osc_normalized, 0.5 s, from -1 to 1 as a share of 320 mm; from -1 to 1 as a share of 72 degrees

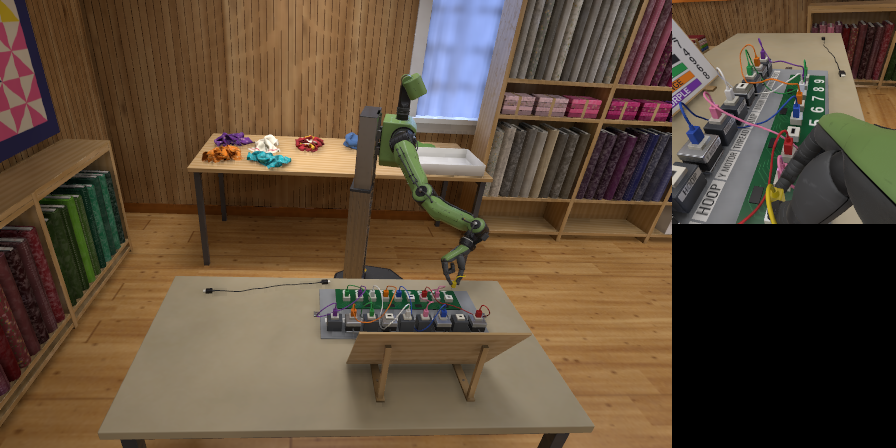R 323 -797 932, 16 -54 -83, -98 -15 -9, 3, tips 15 33 124, 16 57 125, 7 45 63, -10 43 56. Base. Camera 68 -2080 1801, -13 87 -47, 98 18 6

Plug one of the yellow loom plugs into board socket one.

[-0.032, -0.038, -0.076, 0.007, -0.022, -0.001, 1.00, 0.000, 0.000, 0.000, 0.000, 0.000, 0.000, 0.000, 0.000, 0.000, 0.000, 0.000, 0.000, 0.000, 0.000, 0.000]
